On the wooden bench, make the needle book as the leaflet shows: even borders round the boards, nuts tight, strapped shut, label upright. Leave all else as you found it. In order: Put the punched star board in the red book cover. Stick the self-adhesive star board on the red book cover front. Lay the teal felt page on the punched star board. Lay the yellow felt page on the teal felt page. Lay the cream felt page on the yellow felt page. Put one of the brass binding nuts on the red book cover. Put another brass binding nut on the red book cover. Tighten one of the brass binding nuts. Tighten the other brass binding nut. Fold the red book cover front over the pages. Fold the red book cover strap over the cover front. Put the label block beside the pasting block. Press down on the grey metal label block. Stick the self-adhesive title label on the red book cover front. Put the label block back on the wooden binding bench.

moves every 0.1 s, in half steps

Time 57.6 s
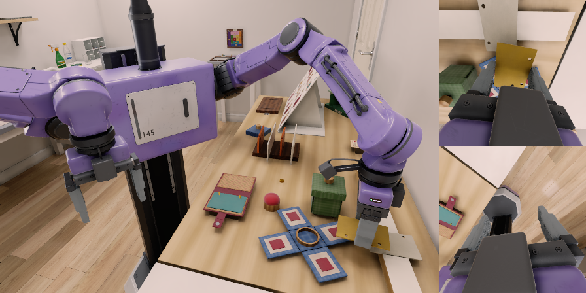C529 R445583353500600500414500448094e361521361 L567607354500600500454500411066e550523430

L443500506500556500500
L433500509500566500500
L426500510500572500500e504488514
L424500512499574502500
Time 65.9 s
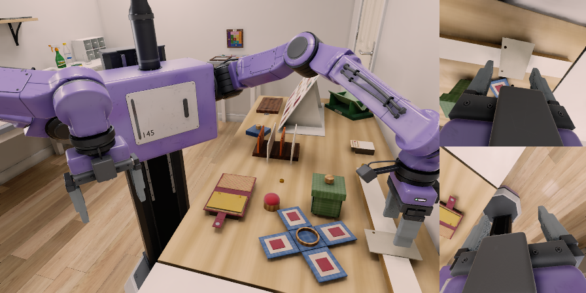C529 R445583353500600500414500448094e361521361 L587609356500600500473500404073e554531429

hold
hold
L499520497
L498540495e507526492
L498550495
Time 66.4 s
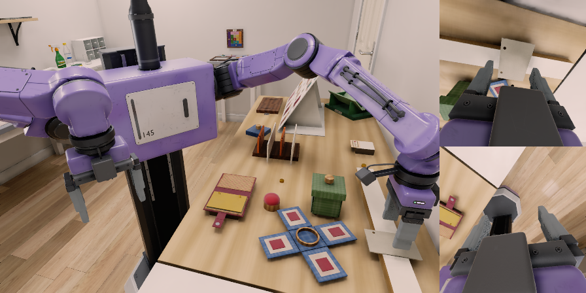C529 R445583353500600500414500448094e361521361 L587611356500600500473500404073e554532429

L499546496
L501532496
L498520499
L498510499
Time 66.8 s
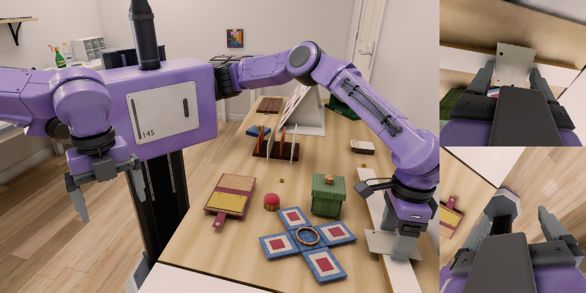C529 R445583353500600500414500448094e361521361 L587618355500600500473500404073e555536428

hold
L500502500
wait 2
L500502500500500500490
hold
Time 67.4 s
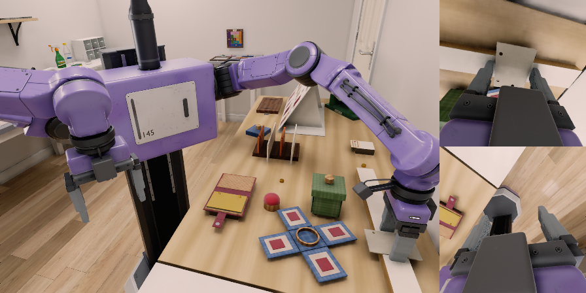C529 R445583353500600500414500448094e361521361 L587619355500600500473500404073e555536428

hold
hold
L502502501500500500496
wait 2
L500488500
L497476501
L482458502
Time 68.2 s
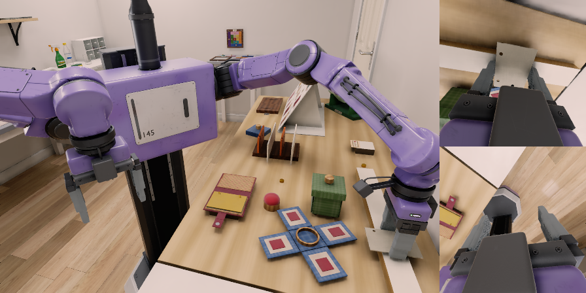C529 R445583353500600500414500448094e361521361 L586617355500600500472500404066e555535428

L459450503
L426454506500502500500
L397468509
L379482513502502501500
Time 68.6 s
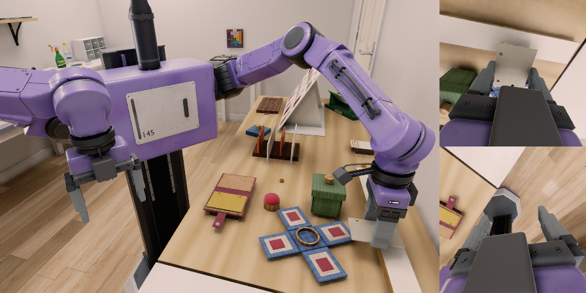C529 R445583353500600500414500448094e361521361 L574609356501600500472500404066e552525431

L373492513e469444510
L370496514502502501500e466452507
L370498514e465456505
L372500521
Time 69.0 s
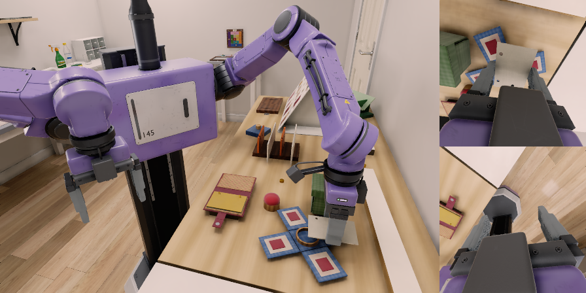C529 R445583353500600500414500448094e361521361 L552609358501600500471500404066e546516432

L373500530499502502500
L379500545
L385498557
L393498571502502501500e462452529
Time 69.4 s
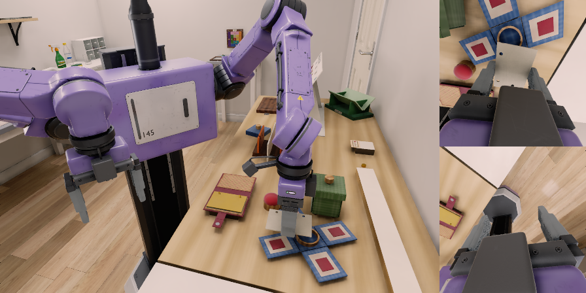C529 R445583353500600500414500448094e362521361 L533609364501600500470500405066e539507434

L398498581e465454534
L404500587502502501500
L407500591
L408500593
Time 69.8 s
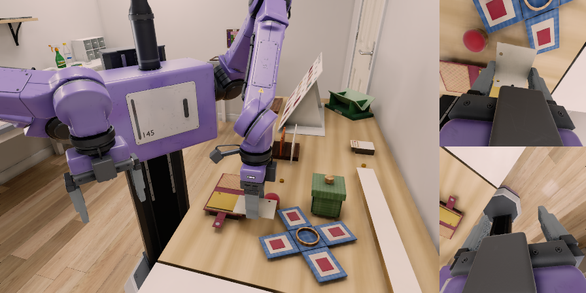C529 R445583353500600500414500448094e361521361 L514609380501600500469500405066e532499440

L409502591501502503500e458462534
L419506580e465470528
L435512566e469480517
L457518544e475490504
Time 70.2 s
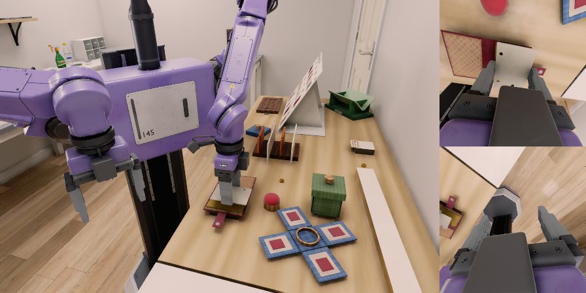C529 R445583353500600500414500448094e362521361 L501610394500600500468500405066e524493445

L474520525500502500500e485498495
L488516511
hold
hold
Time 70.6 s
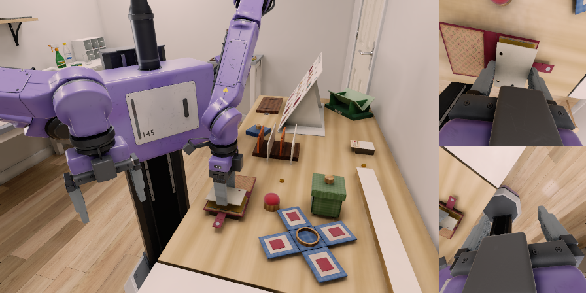C529 R445583353500600500414500448094e361521361 L499613396500600500468500405066e522493444

hold
L503508499500498500500
L503518499
L503524499
L503522499
